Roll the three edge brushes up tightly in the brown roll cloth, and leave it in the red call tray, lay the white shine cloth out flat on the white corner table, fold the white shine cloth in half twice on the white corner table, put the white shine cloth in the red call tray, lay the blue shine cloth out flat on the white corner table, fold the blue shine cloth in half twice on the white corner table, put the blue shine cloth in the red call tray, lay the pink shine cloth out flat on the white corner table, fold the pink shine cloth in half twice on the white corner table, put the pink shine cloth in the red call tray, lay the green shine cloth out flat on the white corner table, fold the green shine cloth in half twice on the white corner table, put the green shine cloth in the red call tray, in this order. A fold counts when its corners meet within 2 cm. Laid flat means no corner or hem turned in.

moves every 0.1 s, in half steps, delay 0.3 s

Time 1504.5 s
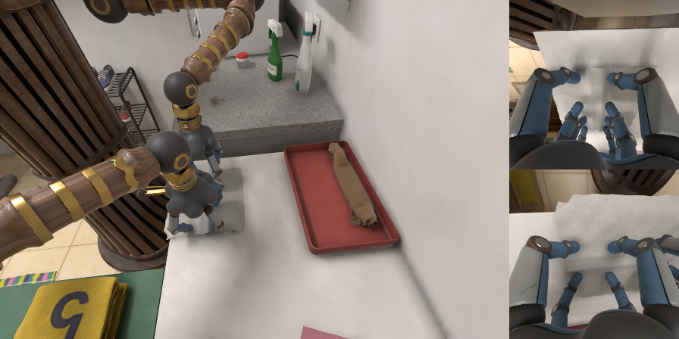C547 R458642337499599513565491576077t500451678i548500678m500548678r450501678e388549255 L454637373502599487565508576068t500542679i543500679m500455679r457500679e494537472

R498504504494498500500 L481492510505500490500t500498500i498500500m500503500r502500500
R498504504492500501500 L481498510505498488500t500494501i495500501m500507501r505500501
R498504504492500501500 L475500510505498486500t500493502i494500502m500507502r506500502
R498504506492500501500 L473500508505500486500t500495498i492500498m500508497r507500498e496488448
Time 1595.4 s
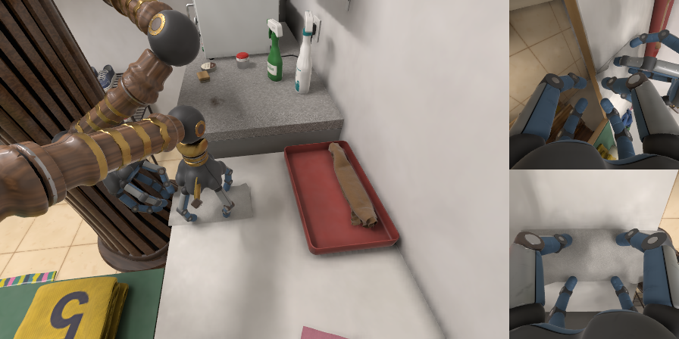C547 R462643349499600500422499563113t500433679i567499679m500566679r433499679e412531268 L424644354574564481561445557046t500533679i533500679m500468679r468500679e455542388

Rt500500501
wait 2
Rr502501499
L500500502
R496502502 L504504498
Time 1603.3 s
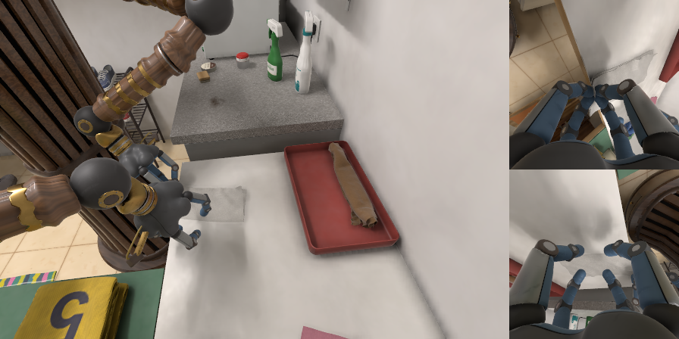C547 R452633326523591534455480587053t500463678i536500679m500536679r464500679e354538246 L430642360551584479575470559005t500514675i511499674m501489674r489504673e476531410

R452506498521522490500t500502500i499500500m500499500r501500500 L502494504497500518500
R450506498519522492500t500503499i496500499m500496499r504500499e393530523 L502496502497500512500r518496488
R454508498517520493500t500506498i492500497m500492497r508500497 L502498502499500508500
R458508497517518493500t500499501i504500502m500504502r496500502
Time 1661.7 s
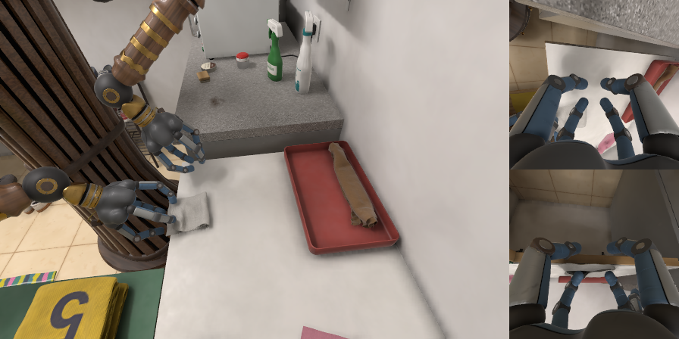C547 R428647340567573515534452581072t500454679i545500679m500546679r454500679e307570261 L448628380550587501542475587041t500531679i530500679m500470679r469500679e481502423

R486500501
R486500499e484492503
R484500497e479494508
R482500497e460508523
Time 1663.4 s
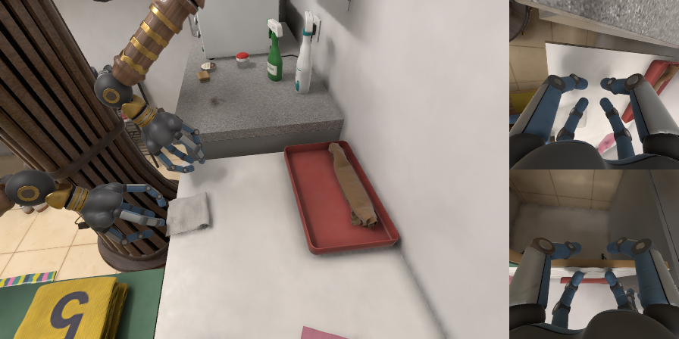C547 R420647338566574515535452580072t500454679i545500679m500546679r454500679e289573272 L448628380550587501542475587041t500531679i530500679m500470679r469500679e481502423

R506490504e524486478
R508490503500498498500e526486478
R510492503e530486478
R512492505e535492481
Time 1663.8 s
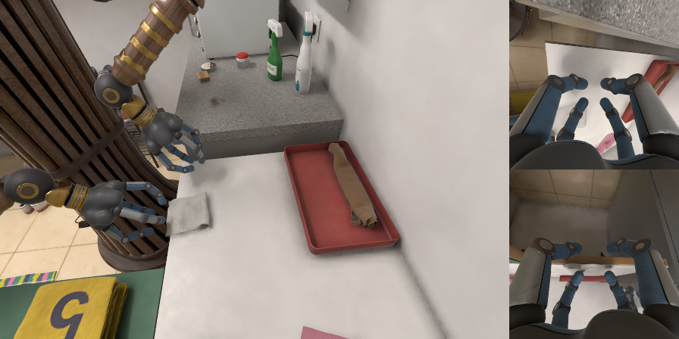C547 R421645339566573516534452581070t500455679i545500679m500545679r455500679e293571268 L448628380550587501542475587041t500531679i530500679m500470679r469500679e481502423

R514494505e535494481
R516496505e539496481
R516498503e539494483
R516498503e535494483
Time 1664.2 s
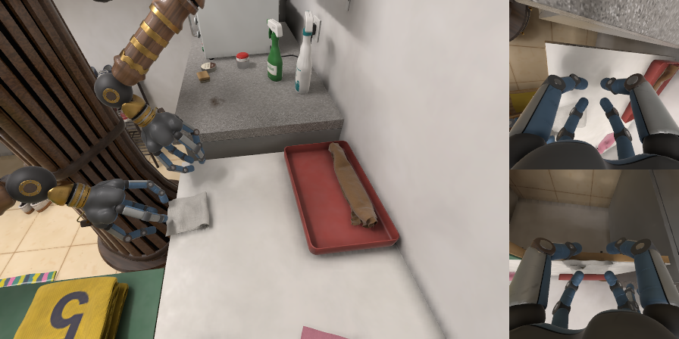C547 R424643339567572517533451581070t500455679i545500679m500545679r455500679e299569263 L448628380550587501542475587041t500531679i530500679m500470679r469500679e481502423

R514498505
R514498505498500500500
R514498505
R512498503
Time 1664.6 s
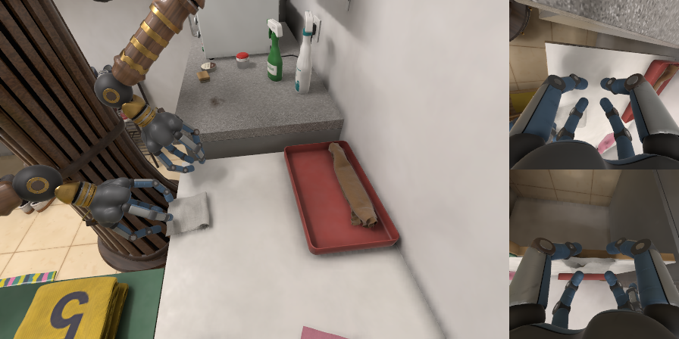C547 R428643339567572517533451581070t500455679i545500679m500545679r455500679e306568260 L448628380550587501542475587041t500531679i530500679m500470679r469500679e481502423

R510500503
R506500504
R504502502
R502506502
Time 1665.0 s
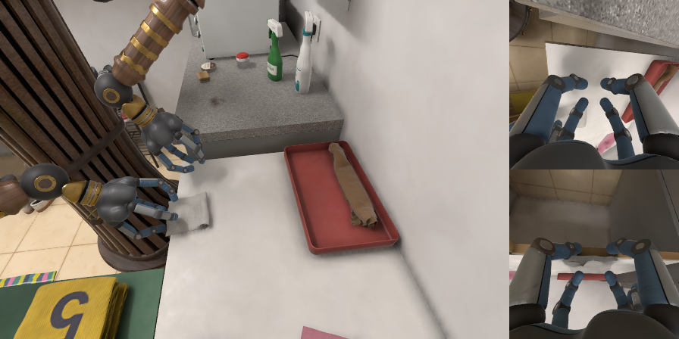C547 R431643340567573516533452581070t500455679i545500679m500545679r455500679e310570260 L448628380550587501542475587041t500531679i530500679m500470679r469500679e481502423

R500510502
R500512502
R500512502
R498512502
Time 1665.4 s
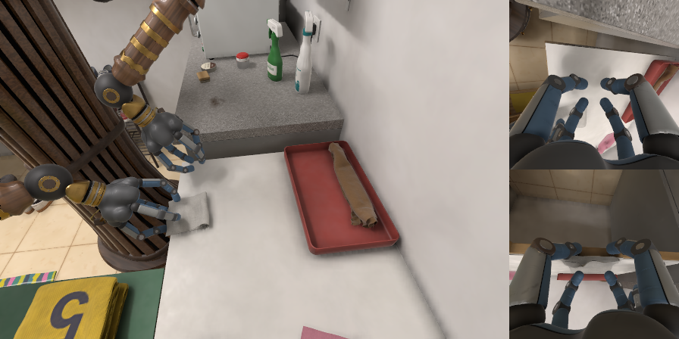C547 R432644340567573516533452581070t500455679i545500679m500545679r455500679e311571260 L448628380550587501542475587041t500531679i530500679m500470679r469500679e481502423

R498510502
R500508502
R500506502
R498504504
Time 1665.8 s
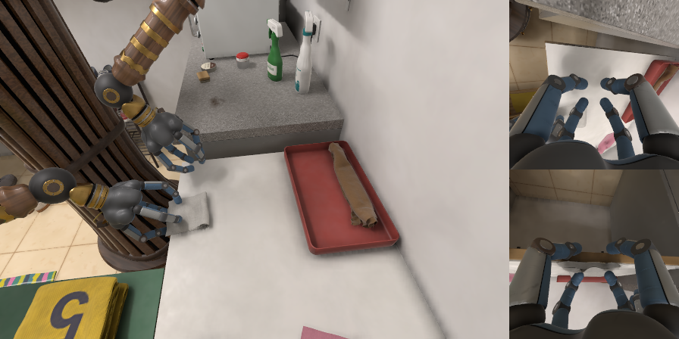C547 R432647340567573516533452581070t500455679i545500679m500545679r455500679e310573261 L448628380550587501542476587041t500531679i530500679m500470679r469500679e481502423

hold
hold
R498500502m501500499
R496500500
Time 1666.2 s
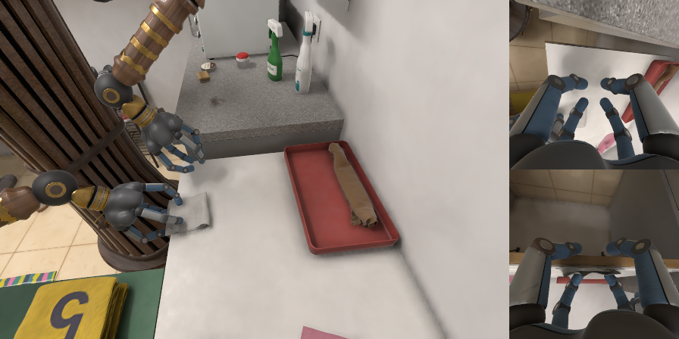C547 R433648340567573516533452581070t500455679i545500679m499545679r455500679e310573261 L448628380550587501542475587041t500531679i530500679m500470679r469500679e481502423

R492500501
R490500503
R488500503m502499500
R490500501r502499499
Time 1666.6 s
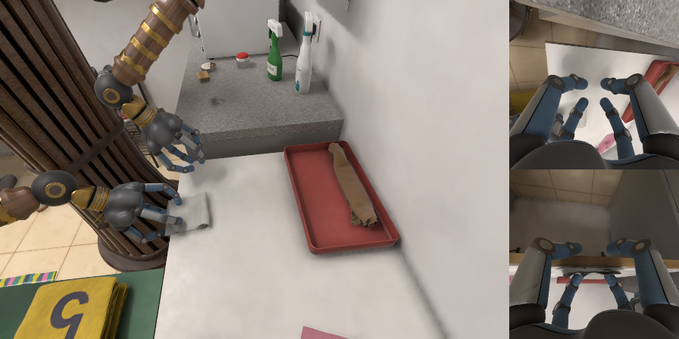C547 R432648340567573516533452581071t500455679i545500679m499546679r454501679e309573261 L448628380550587501542476587041t500531679i530500679m500470679r469500679e481502423

R492500501
R494500500m501498500
hold
R498500502
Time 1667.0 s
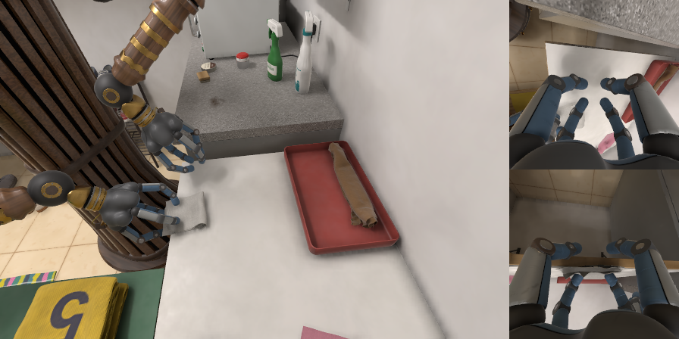C547 R430649340567572516533452581071t500455679i545500679m500546679r455501679e307572262 L448628380550587501542475587041t500531679i530500679m500470679r469500679e481502423

R498496502
R500494502
R502492502m501498500r501499500
R502492504m500499500r500500501
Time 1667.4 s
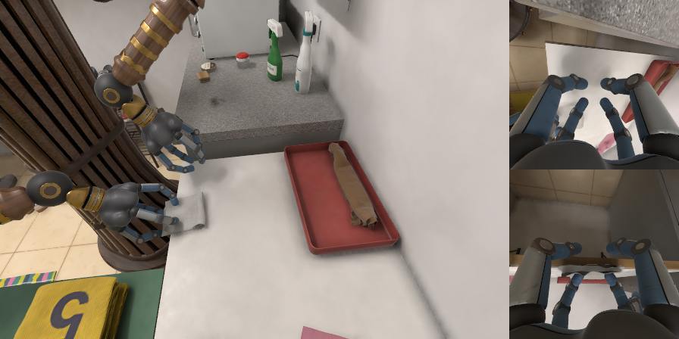C547 R430648339567573516533452581070t500455679i545500679m500545679r455500678e307572261 L448628380550587501542475587041t500531679i530500679m500470679r469500679e481502423

R504494504m499501500
R506496504
R508498503
R512498503
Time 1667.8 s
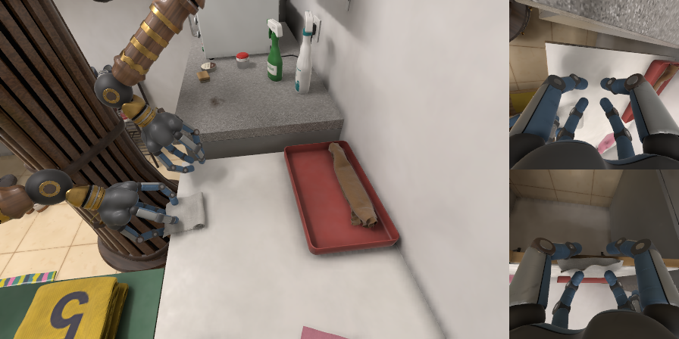C547 R430647340567573516533452581069t500455679i545500679m501544679r456500679e308571261 L448628380550587501542475587041t500531679i530500679m500470679r469500679e481502423

R514498503
R514500503
R512500505
R510498505
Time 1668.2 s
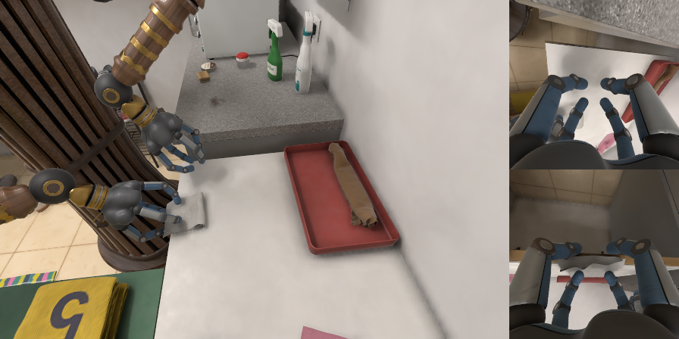C547 R433647340567573516533452581070t500455679i545500679m500545679r456500679e311572260 L448628380550587501542475587041t500531679i530500679m500470679r469500679e481502423

R506498504
R504498502
hold
hold
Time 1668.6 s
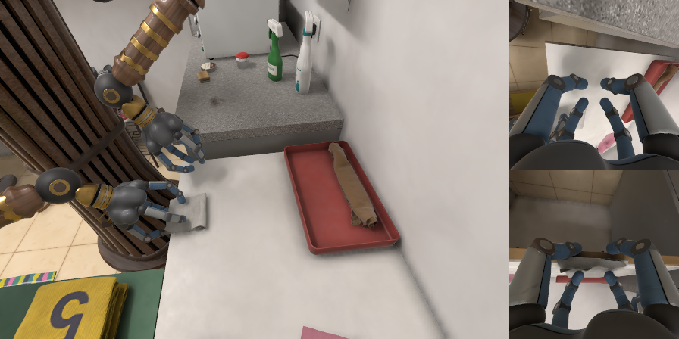C547 R436647340567573516533452581070t500455679i545500679m500545679r456500679e314574260 L448628380550587501542475587041t500531679i530500679m500470679r469500679e481502423

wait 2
R498498500t500501499i498500499m500499499r503500499
R498496496500500502500t500507498i490500497m500490497r511500497
Rt500514495i480500492m500480493r521500492
R496496500t500519492i472500488m500472488r528500487
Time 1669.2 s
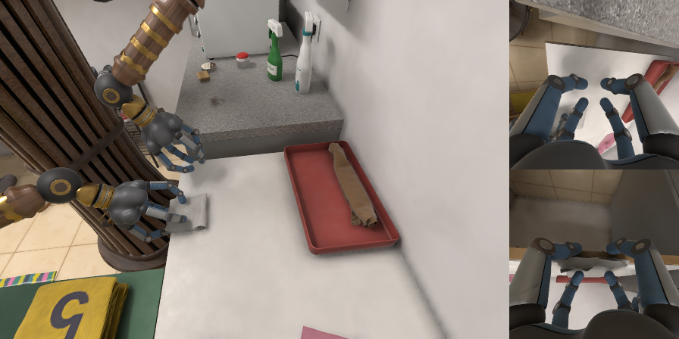C547 R436647340567573516533452581069t500456679i544500679m500545679r456500679e314573260 L448628380550587501542475587041t500531679i530500679m500470679r469500679e481502423

Rt500518493i477500490m500477490r523500490
R496492504t500518493i486500495m500486494
R494490504m501491497r509500497
R496492504t500515494i493501498m501494499r508499498
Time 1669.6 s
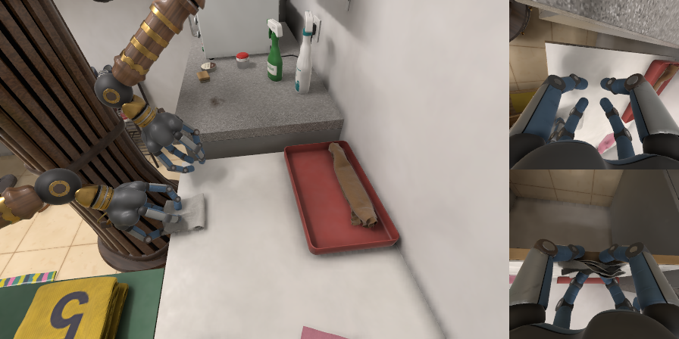C547 R435647339566573517533452581040t500463677i520499670m499522670r479500670e314572259 L448628380550587501542475587041t500531679i530500679m500470679r469500679e481502423

R498498502t500507498i494501498m500494499r507500498
R496498502500500500500t500506499i493501498m500493499r508500498
R496498502t500506498i492501497m501493498r508500496
R498496502t500507498i491501496m501492497r510501495
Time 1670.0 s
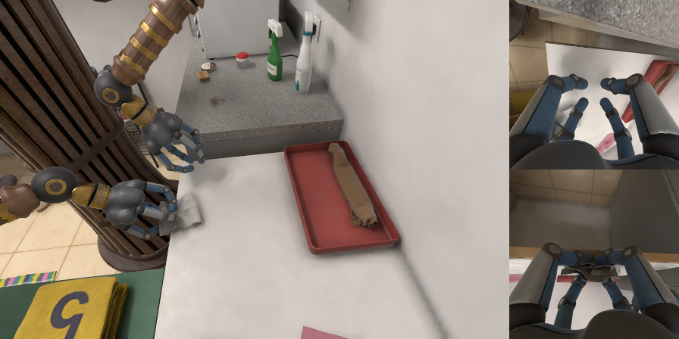C547 R434646339566573516533452581017t500479672i515499669m499516669r485500669e313571259 L448628380550587501542476587041t500531679i530500679m500470679r469500679e481502423

Rt500507497i490501495m501491496r511501494
R498498502t500507497
R498496502t500508497i490502495m501490496r512500494
Ri490502495
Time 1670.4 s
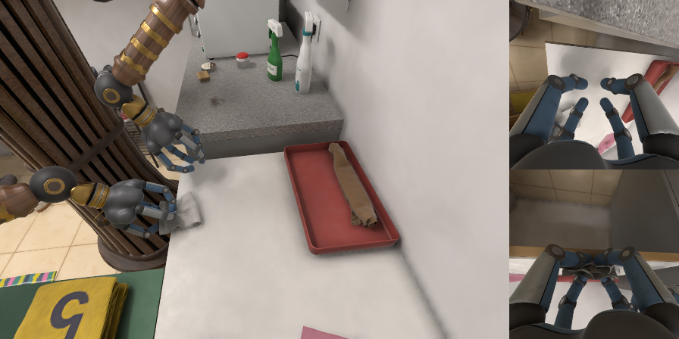C547 R434645339566573516534452581014t500481673i514498670m499514670r486500671e313571259 L448628380550587501542475587041t500531679i530500679m500470679r469500679e481502423

R498496502t500508496i489502494m501489495r513500493
Rt500509496i488502494
R498498502i488503493m501488494r514500492
R498496502t500506498i491503496m501492497r510500495
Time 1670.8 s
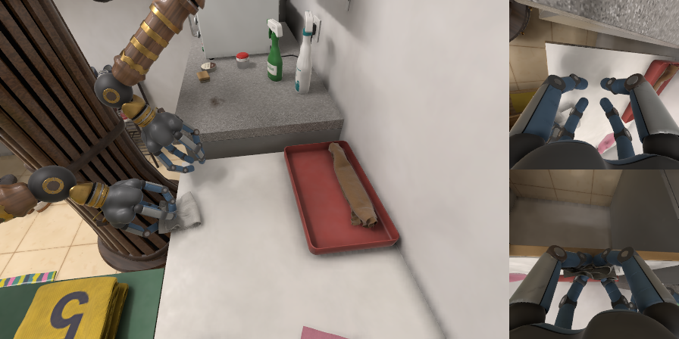C547 R434644339566573516533452581012t500482673i513497671m499514671r486500672e313570259 L448628380550587501542475587041t500531679i530500679m500470679r469500679e481502423

R496496502t500507496i489503494m501490495r512500493
R496496502t500503499i496503498m501496499r506500498
Rt500500501i500503500m501500501r502500500
R496498502
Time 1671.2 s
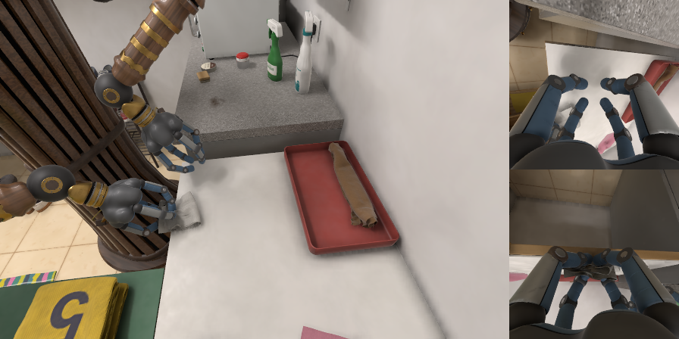C547 R433644339566573516533452581011t500483674i513497672m499514672r486500673e313570259 L448628380550587501542475587041t500531679i530500679m500470679r469500679e481502423

Ri498502500r503500499
R496496502t500502499m500497499
Rt500503499
Ri496501498r504500498
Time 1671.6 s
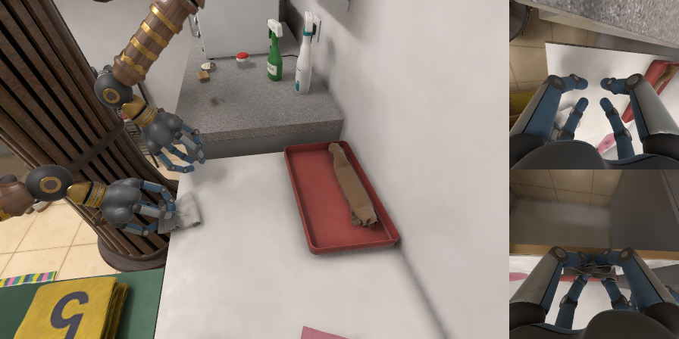C547 R433644339566573516533452581014t500482676i515499674m500516673r486500674e312570259 L448628380550587501542475587041t500531679i530500679m500470679r469500679e481502423

hold
Rm500496499
hold
Rt500503499
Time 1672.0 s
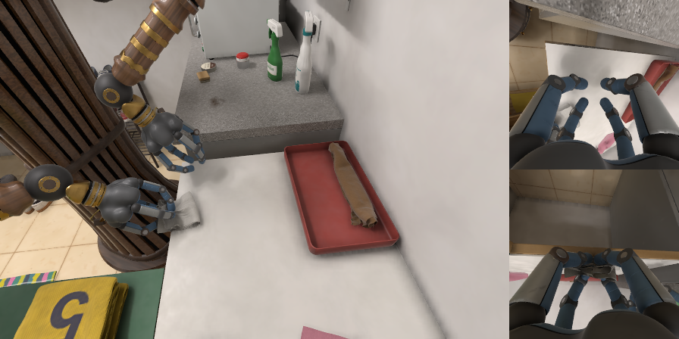C547 R433643339566573516533452581013t500483676i514498674m500515674r486500675e312569259 L448628380550587501542475587041t500531679i530500679m500470679r469500679e481502423

Rr505500498
Ri496501498
Ri495501498m500496498
Rm500495498
Rt500503498
hold
Rr506499498
R502494500
R504490500
R506486500
R508482499t500504499
R510480497500498498500
R512480497i495502498
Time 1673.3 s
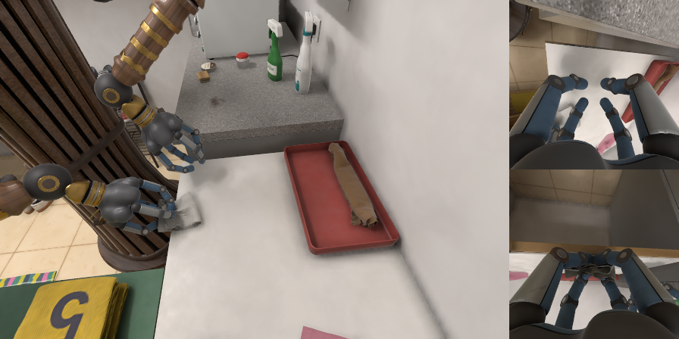C547 R434642339566573516533452581013t500483676i514498675m500515675r486500675e313568258 L448628380550587501542475587041t500531679i530500679m500470679r469500679e481502423

R512478497t500504498i494502498m500494498r506500497
R512478497500498500500
R514478495t500504498r507499496
R516478495t500505498i494501497m501493497
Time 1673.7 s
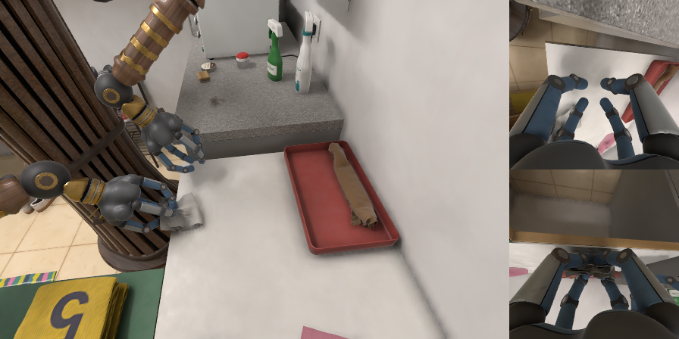C547 R436637338566573517532451581012t500483676i514499675m500515675r486501676e316565256 L448628380550587501542475587041t500531679i530500679m500470679r469500679e481502423

R517474493
R519472492498498500500i493502497
R521472490r508500496
R525474490
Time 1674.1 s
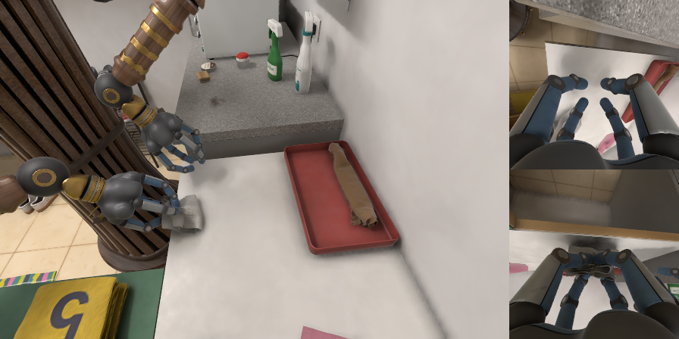C547 R440633336566573518532451581011t500484677i514498675m499515676r486500676e320560253 L448628380550587501542475587041t500531679i530500679m500470679r469500679e481502423

R525474492t500505497i493502496m501493496
R526474494
R528478496
R530482500500498498500
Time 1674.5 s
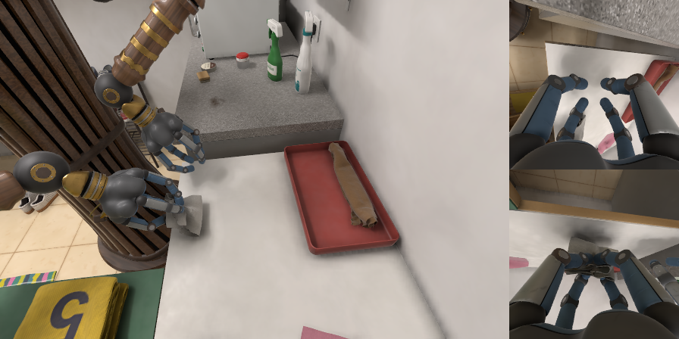C547 R445627333566573518531452582011t500484677i514498676m499515676r486501676e327554250 L448628380550587501542475587041t500531679i530500679m500470679r469500679e481502423

R530486504
R533486507
R537488509
R541490511
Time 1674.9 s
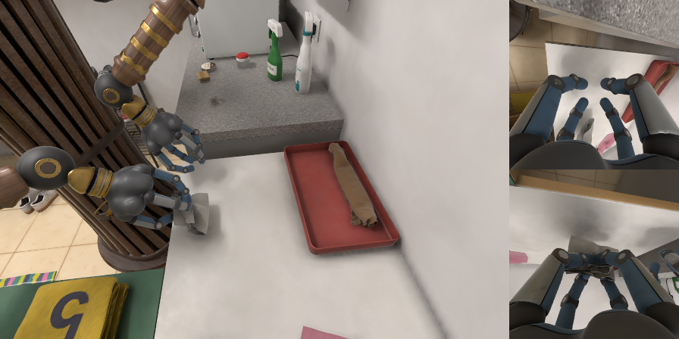C547 R452623333566573519530452582011t500484677i513498676m499515676r486501676e334551248 L448628380550587501542475587041t500531679i530500679m500470679r469500679e481502423

R543490513
R545490514
R545490514
R545490516
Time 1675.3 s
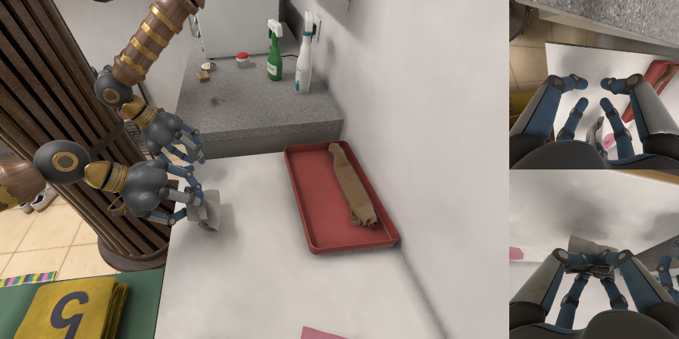C547 R461621335566573518530452582011t500484677i513498676m499515676r486501676e344552248 L448628380550587501542475587041t500531679i530500679m500470679r469500679e481502422

R548490518
R550490522500498500500
R552488528500494500500
R557486532500492498500
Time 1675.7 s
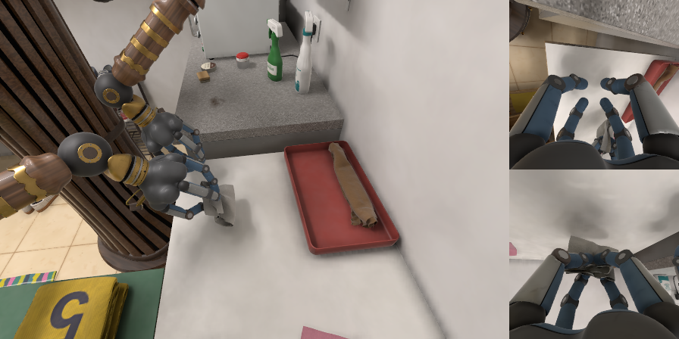C547 R472619338566573518530452582011t500484677i513498676m499515676r486501676e357552249 L448628380550587501542475587041t500531679i530500679m500470679r469500679e481502422

R557488534500490498500
R555488532500490500500t500506497i492502495m501491495r510499495
R549488530500490500500t500508496i489502494m501488494r513499493
R542490529500492498500t500510495i486502492m501486492r515499491
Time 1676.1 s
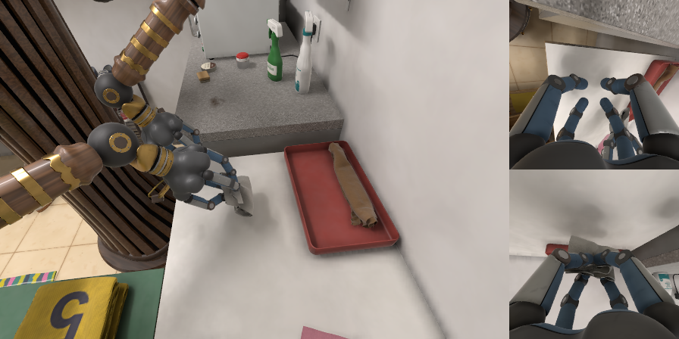C547 R485617344565573522525452584011t500484676i513498676m499515676r486501676e371550251 L448628380550587501542475587041t500531679i530500679m500470679r469500679e481502422

R534492525500494498500t500508495i488502493m501488493r513499492
R524492518500494500500t500505497i493502496m501493496r508499495
R511494509
hold
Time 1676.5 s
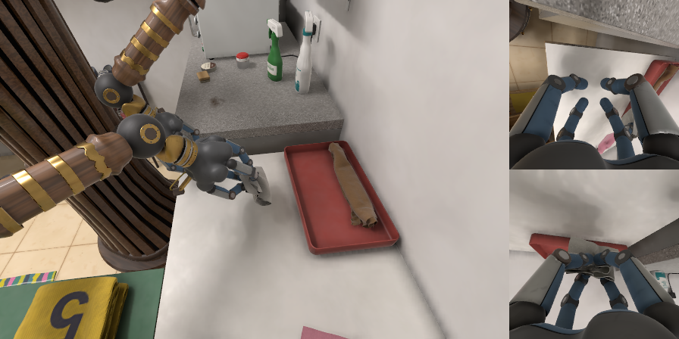C547 R495616350563573526520452585010t500485677i513498675m499514676r486501676e383547254 L448628380550587501542475587041t500531679i530500679m500470679r469500679e481502422

R498498502
hold
hold
hold
